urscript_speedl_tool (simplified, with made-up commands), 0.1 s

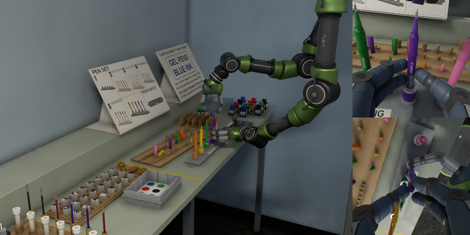R 157 524 1737, 0 100 0, 100 0 -6, 2, tips 0 -11 145, 12 9 147, -12 7 146. L 165 622 1739, -88 17 45, 45 0 89, 8, tips 0 12 146, 12 -13 147, -12 -12 146. Base. Camera 1545, 0 30 95, 100 0 0

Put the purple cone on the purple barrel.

right: speedl(in_tool([-0.007, 0.001, 0.052, 0.03, 0.03, -0.04]), a=5)
right: rq_move(255)
right: set_thumb([0.000, 0.012, -0.004])
right: set_index([0.000, 0.000, 0.000])
right: set_middle([0.000, 0.000, 0.000])
left: speedl(in_tool([0.000, 0.000, 0.000, 0.00, 0.00, 0.00]), a=5)
left: rq_move(255)
left: set_thumb([0.000, 0.000, 0.000])
left: set_index([0.000, 0.000, 0.000])
left: set_middle([0.000, 0.000, 0.000])
set_base([0.000, 0.000, 0.00])
